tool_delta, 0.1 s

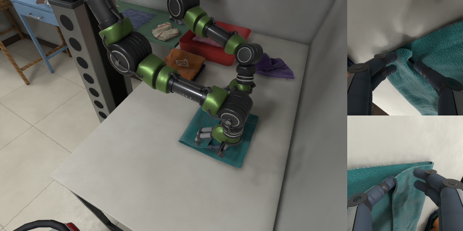R 113 626 407, -49 84 25, -81 -54 23, 28, tips 0 -23 145, 12 22 146, -12 22 146. L 214 627 604, -34 93 17, 36 30 -88, 28, tips 0 24 146, 12 -22 147, -12 -22 147. Base. Camera 659, 0 76 65, 100 0 0

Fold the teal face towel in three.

R501499499506501500501t500500500i500500500m500500500 L501500500495503500499t500500500i500500500m500500500 B500500500
